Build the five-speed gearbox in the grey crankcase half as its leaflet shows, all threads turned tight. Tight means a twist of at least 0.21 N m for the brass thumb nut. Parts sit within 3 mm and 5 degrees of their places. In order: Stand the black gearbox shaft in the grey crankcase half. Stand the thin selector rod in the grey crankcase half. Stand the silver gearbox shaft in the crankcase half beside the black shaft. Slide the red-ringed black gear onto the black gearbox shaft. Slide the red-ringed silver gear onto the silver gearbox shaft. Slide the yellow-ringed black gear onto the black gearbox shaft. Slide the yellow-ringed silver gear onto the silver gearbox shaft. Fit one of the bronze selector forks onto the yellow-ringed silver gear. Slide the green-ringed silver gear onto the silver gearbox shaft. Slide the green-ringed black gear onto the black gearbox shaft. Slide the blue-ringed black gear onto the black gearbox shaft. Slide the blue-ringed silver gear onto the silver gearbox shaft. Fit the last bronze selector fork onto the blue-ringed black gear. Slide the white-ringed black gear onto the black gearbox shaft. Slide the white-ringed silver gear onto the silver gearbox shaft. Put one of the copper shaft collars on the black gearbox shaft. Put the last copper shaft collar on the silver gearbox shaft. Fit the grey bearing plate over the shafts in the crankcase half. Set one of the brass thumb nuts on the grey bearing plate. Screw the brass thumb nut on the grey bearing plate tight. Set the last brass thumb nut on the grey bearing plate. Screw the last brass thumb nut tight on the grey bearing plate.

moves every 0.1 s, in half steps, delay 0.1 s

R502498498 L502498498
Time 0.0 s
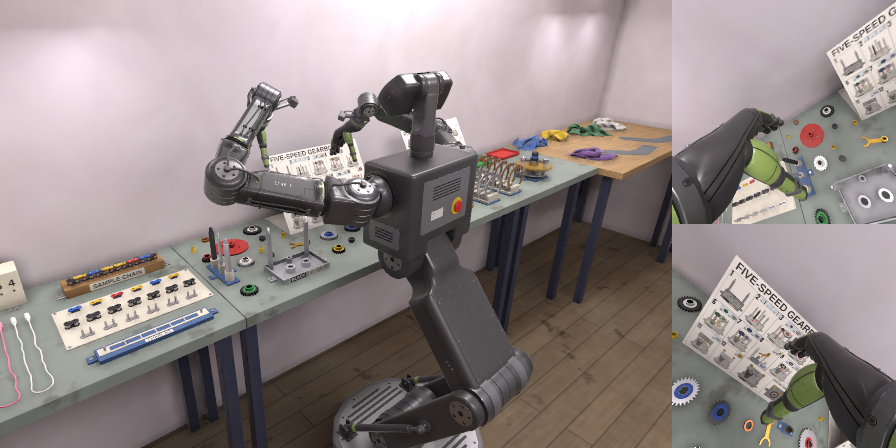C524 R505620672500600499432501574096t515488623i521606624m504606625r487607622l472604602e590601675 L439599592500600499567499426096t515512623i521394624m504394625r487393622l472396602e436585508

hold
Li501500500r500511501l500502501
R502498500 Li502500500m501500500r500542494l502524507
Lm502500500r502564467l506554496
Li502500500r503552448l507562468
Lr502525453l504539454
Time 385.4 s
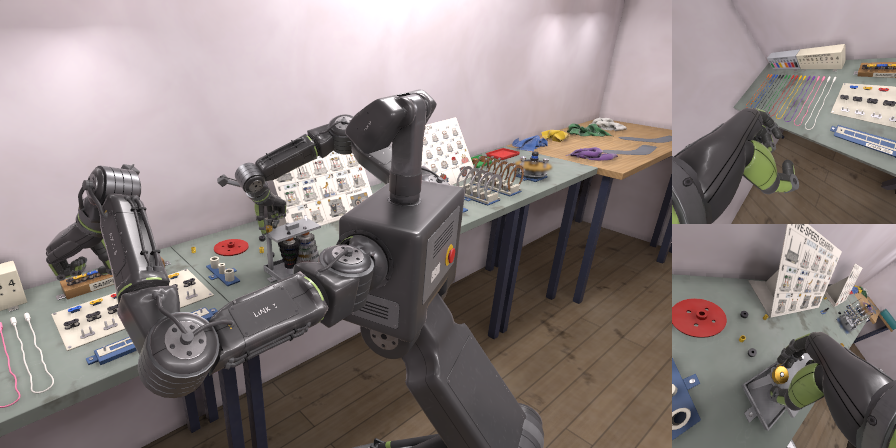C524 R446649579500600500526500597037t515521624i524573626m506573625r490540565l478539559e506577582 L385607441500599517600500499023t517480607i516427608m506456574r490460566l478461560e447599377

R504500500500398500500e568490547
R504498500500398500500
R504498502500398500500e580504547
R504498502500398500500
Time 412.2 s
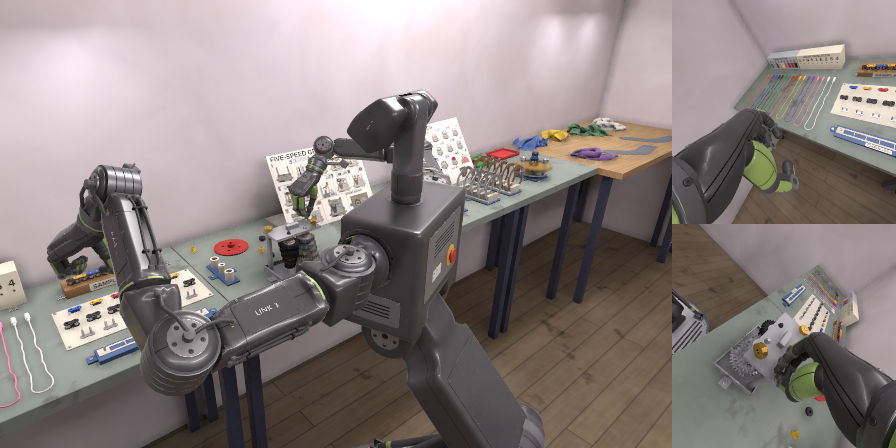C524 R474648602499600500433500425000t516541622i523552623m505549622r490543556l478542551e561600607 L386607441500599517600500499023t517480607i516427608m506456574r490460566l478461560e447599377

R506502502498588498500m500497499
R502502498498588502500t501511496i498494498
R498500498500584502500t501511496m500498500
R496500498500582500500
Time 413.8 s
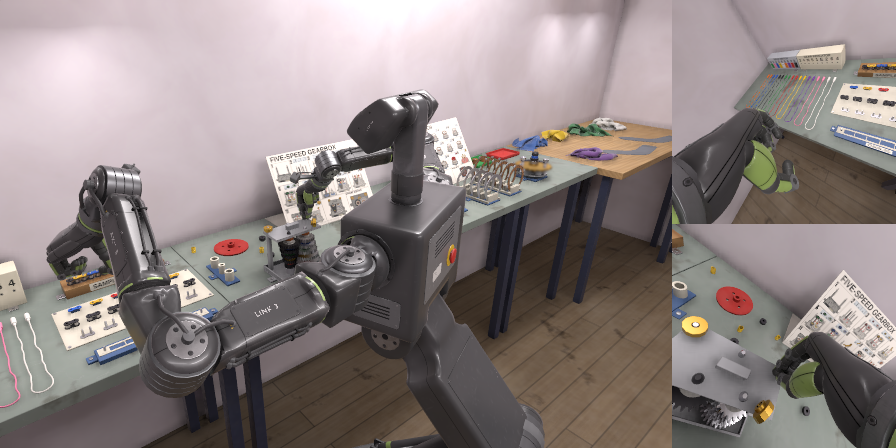C524 R475648600500600500443500582000t516544622i524548624m506545622r490543556l478542551e562594607 L386607440500598517600500499023t517480607i516427608m506456574r490460566l478461560e447599377

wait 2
Rt501510496i498497498m500501500r500499501l500500501
Rt500494500i499509501m501513503r500498503l500499503
Rt499480502i500521502m502524504r500496507l501497506
Rt498477502i501523502m502526504r500498506l501498505
Ri501525502m501527505
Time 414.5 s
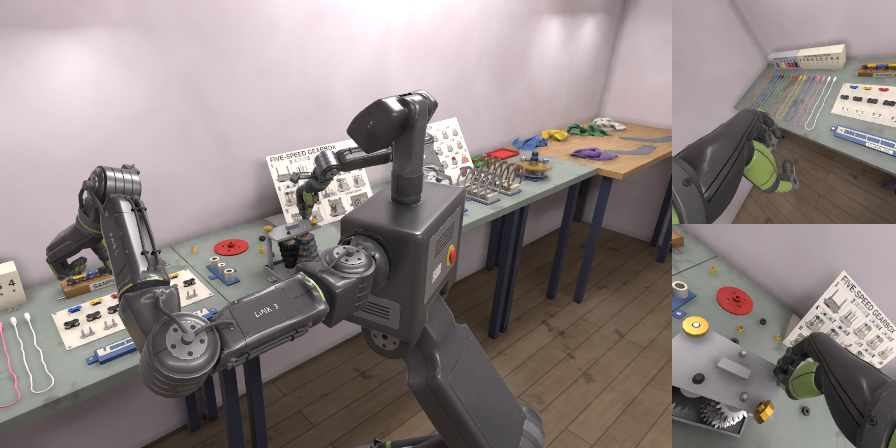C524 R475648600500600500443500582000t516539623i523551623m506549621r490541559l478540553e562594607 L386607440500598517600500499023t517480607i516427608m506456574r490460566l478461560e447599377

Ri499514500m499514501r500500502l500500502
Rt500497500i499504500m499504500r500500502
Ri500499500m499499500r500500502l500500502
Rr500500502
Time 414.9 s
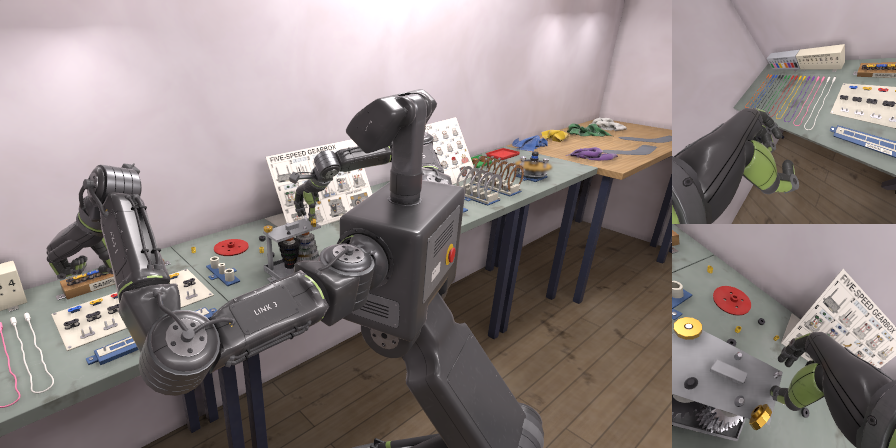C524 R474649602500600500444500583039t515521624i523576625m507576625r490540563l478539557e562594607 L385607441500599517600500499023t517480607i516427608m506456574r490460566l478461560e447599377

Rm500498500r500500502l501500502
R502496500
R502492500
hold
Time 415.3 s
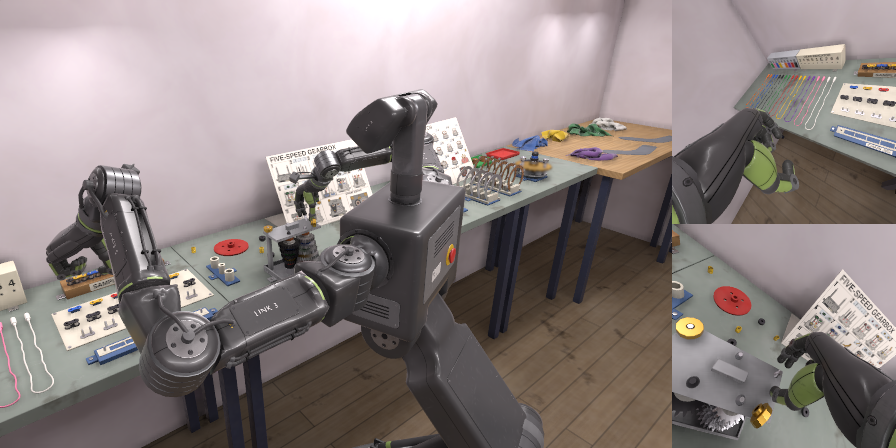C524 R474648601500600500444500583037t515521624i524573625m506573625r490540566l479539559e562594607 L385607441500599517600500499023t517480607i516427608m506456574r490460566l478461560e447599377

hold
hold
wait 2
R502496502 L502496500
R502484500e500484500 L502484500e500488500
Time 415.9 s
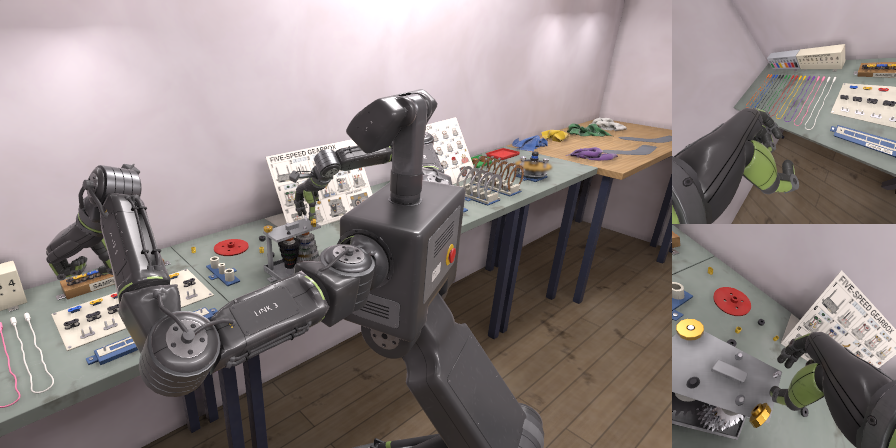C524 R474648601500600500444500583037t515521624i524573625m506573625r490540566l479539560e562594607 L385607441500599517600500499023t517480607i516427608m506456574r490460566l478461560e447599377

R502468500e500466500 L502466500e500470500
R502454500e500456500 L502454500e500456500
R502450500e500454500 L502450500e498452502
R502452500e500454500 L502452500e498454502
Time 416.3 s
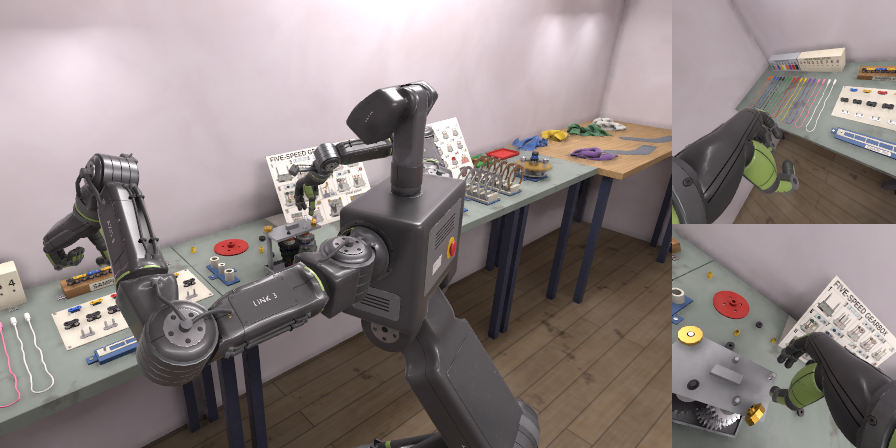C524 R474642601500600500444500583037t515521624i524573625m506573625r490540566l479539560e562588607 L385601441500599517600500499023t517480607i516427608m506456574r490460566l478461560e447593377

R502462500e498458500 L504460500e502458498
R502476500e498474500 L504476500e502474498
hold
hold
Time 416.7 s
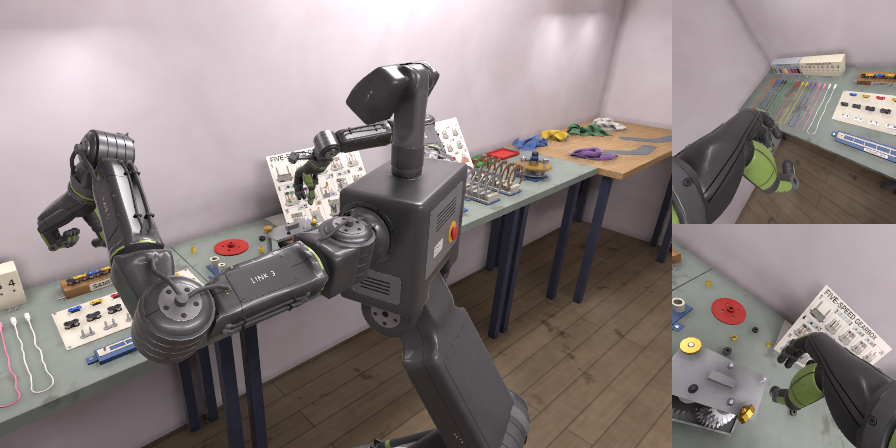C524 R474634602500600500444500583037t515521624i524573625m506573625r490540566l479539560e562580607 L385593441500599517600500499023t517480607i516427608m506456574r490460566l478461560e447585377

hold
hold
R502498500
Rt500499500i499502500m500499499
Rt500491502i498510502m499488492
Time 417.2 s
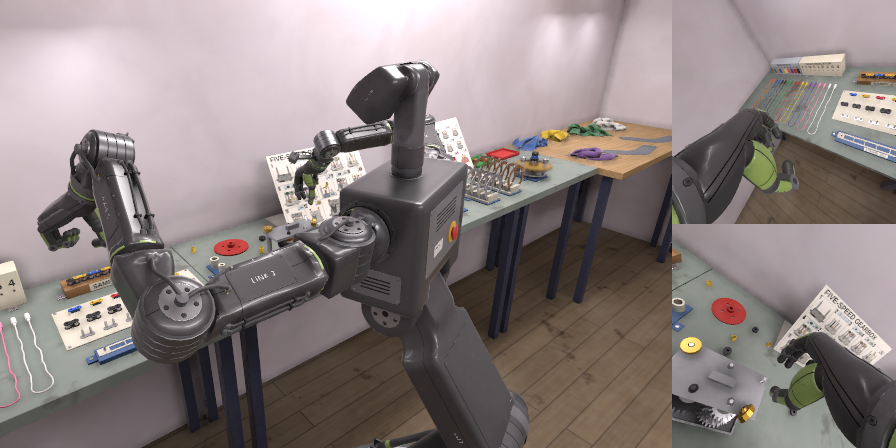C524 R474634601500600500444500583037t515521624i524573625m506573625r490540566l479539560e562580607 L385594441500599517600500499023t517480607i516427608m506456574r490460566l478461560e447585377

Rt500480501i495522501m498477478
Rt501472499i495527499m499473460
Rt501476497i494522497m501484461
Ri495512497m501495476
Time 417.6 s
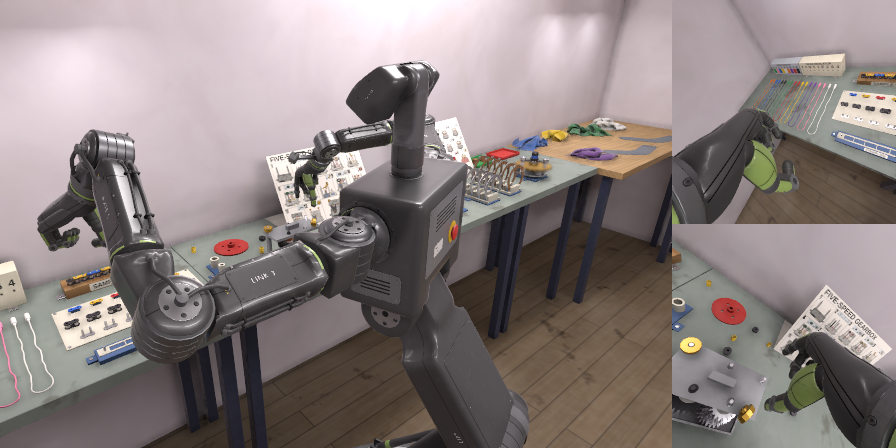C524 R474634602500600500444500583059t515498625i519599626m505546594r490540566l479539560e562580607 L385594441500599517600500499023t517480607i516427608m506456574r490460566l478461560e447585377

Rm500498491
Rm500499494
hold
Re502510502
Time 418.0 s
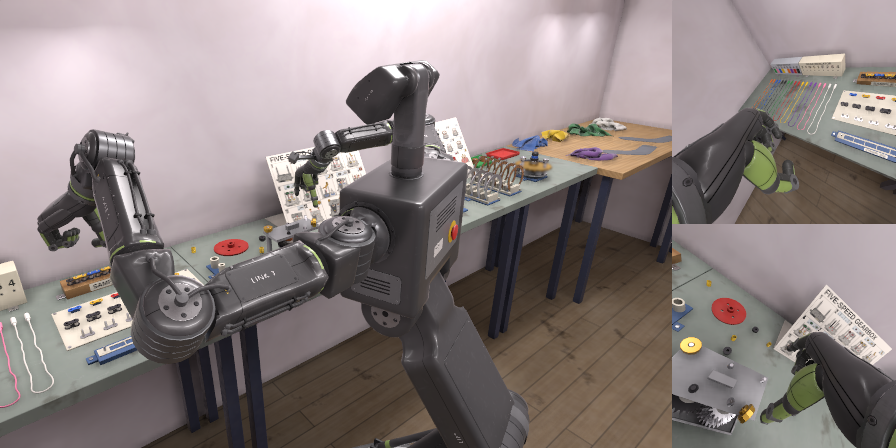C524 R474634601500600500444500583071t515488623i515606624m506543576r490540566l479539560e562580607 L385594441500599517600500499023t517480607i516427608m506456574r490460566l478461560e447585377

Re496526502
Re500536504
Re496536502
Re496538502
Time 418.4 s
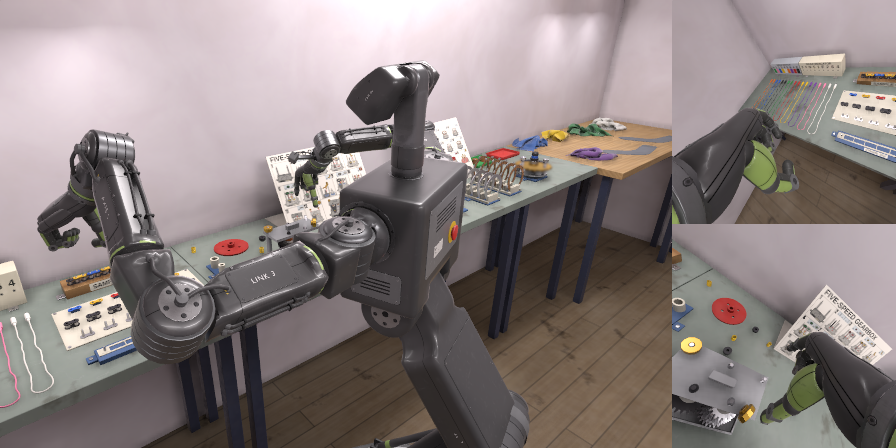C524 R474634601500600500444500583071t515488623i515606624m506543574r490540566l479539560e562585607 L385594441500599517600500499023t517480607i516427608m506456574r490460566l478461560e447585377

Re496540502 Le500498500
Re496540498
Re492538498
Re494538498
